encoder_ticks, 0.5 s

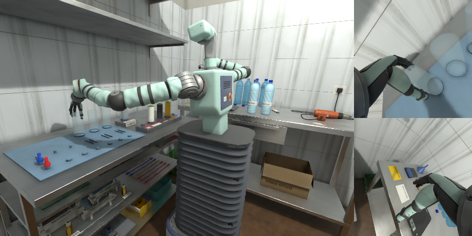R joints 110 139 -80 135 -140 119 -145, 270 -505 314, 0 0 -100, 50 -87 1, 81, tips 13 -10 103, 18 89 104, 3 90 105. L joints 62 52 -29 56 79 -76 27, 676 401 127, 0 -1 -100, -100 1 0, 72, tips 13 3 104, 20 -81 105, 5 -82 105. Torso joints 253. Base. Camera -303 924 393, 49 -83 -26, -86 -52 3
3295,3630,1137,3587,456,3397,395,81,13,-10,103,18,89,104,3,90,105,2751,2640,1724,2688,2951,1187,2358,72,13,3,104,20,-81,105,5,-82,105,253,0,0,2048

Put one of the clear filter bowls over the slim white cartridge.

3295,3630,1137,3587,456,3397,395,81,13,-10,103,18,89,104,3,90,105,2747,2638,1723,2686,2947,1194,2354,52,13,-9,104,20,-70,105,5,-70,105,253,0,0,2048
